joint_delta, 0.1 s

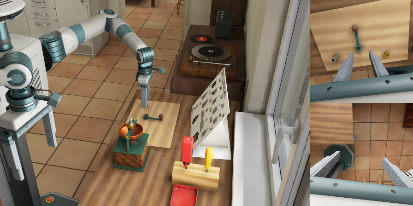R joints -16 129 34 116 -51 84 -139, 448 -356 461, 0 0 -100, 0 -100 0, 128. L joints 96 88 -111 124 -98 77 46, 402 499 124, 1 0 -100, 17 -99 0, 46. Torso joints 713. Base. Camera 987 -892 1080, -30 79 -54, 93 36 1

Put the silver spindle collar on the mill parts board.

L540472556540559581558500 B500500500
